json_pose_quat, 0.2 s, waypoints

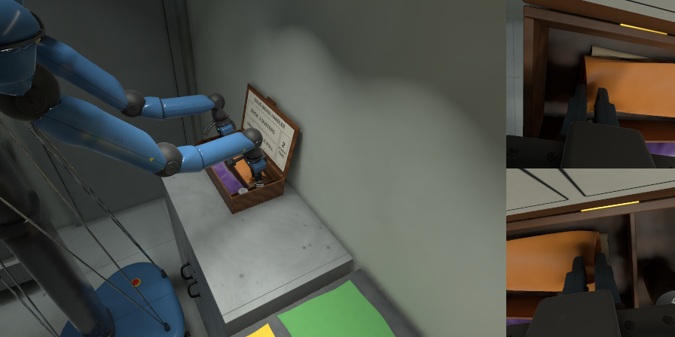R 659 -102 43, 19 15 -97, -1 -99 -15, 14. L 657 119 44, 17 -17 -97, -8 -98 16, 13. Base. Camera 174 -903 880, 38 66 -65, 86 -50 0
{"right": {"position": [0.659, -0.102, 0.043], "rotation": [0.076, -0.993, 0.014, -0.094], "gripper": 0.014}, "left": {"position": [0.657, 0.119, 0.044], "rotation": [0.082, 0.992, -0.031, 0.088], "gripper": 0.013}, "base": [0.000, 0.000, 0.000]}

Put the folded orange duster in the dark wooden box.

{"right": {"position": [0.659, -0.105, 0.042], "rotation": [0.077, -0.992, 0.014, -0.094], "gripper": 0.016}, "left": {"position": [0.658, 0.122, 0.044], "gripper": 0.016}}
